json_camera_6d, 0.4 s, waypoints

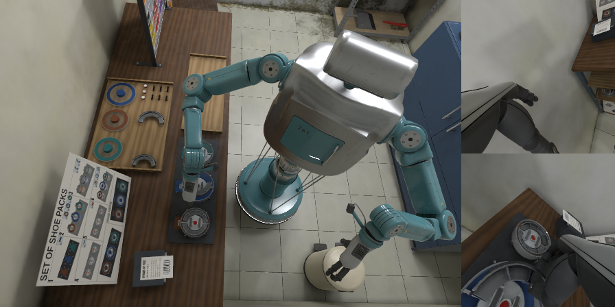R -157 173 1129, -8 29 95, -24 92 -30, 0, tips 18 37 106, 19 55 108, 7 45 63. L 343 335 883, -9 42 90, 51 -76 40, 96, tips 15 12 123, 21 -106 124, 4 -106 125. Base. Camera 1176, 9 -42 -90
{"right": {"position": [-0.157, 0.173, 1.129], "rotation": [0.967, 0.253, 0.004, -0.241, 0.924, -0.298], "gripper": 0.000, "thumb": [0.018, 0.037, 0.106], "index": [0.019, 0.055, 0.108], "middle": [0.007, 0.045, 0.063]}, "left": {"position": [0.343, 0.335, 0.883], "rotation": [-0.852, -0.503, 0.144, 0.515, -0.757, 0.403], "gripper": 0.096, "thumb": [0.015, 0.012, 0.123], "index": [0.021, -0.106, 0.124], "middle": [0.004, -0.106, 0.125]}, "base": [0.000, 0.000, 0.000]}

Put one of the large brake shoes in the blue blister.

{"right": {"position": [-0.159, 0.184, 1.152], "rotation": [0.966, 0.259, -0.002, -0.250, 0.928, -0.278], "gripper": 0.000, "thumb": [0.019, 0.048, 0.099], "index": [0.021, 0.044, 0.101], "middle": [0.007, 0.045, 0.063]}, "left": {"position": [0.343, 0.335, 0.883], "rotation": [-0.852, -0.503, 0.144, 0.515, -0.757, 0.403], "gripper": 0.096, "thumb": [0.015, 0.012, 0.123], "index": [0.021, -0.106, 0.124], "middle": [0.004, -0.106, 0.125]}, "base": [0.000, 0.000, -0.001]}
